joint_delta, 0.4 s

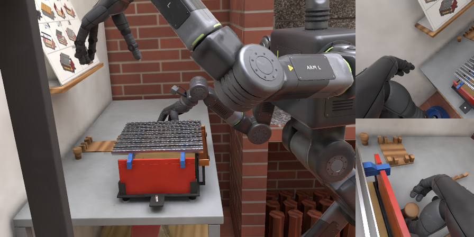R joints 3 12 5 130 -7 -97 58, 410 -315 899, 28 20 -94, 57 -82 0, 44, tips 15 17 124, 24 76 125, 6 76 125, -10 40 66, -21 39 59. L joints 94 25 -39 69 72 -102 16, 560 155 1269, -11 -16 -98, -90 43 3, 96, tips 15 12 123, 21 -106 124, 4 -106 125, -13 -107 122, -28 -104 102. Torso joints 325. Base. Camera 520 922 1364, -12 -94 -31, -99 14 -5

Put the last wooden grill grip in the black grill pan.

R547506504526508429482499t500500500i500500500m500501500r500500499l500500500 Lt500500500 B500500500
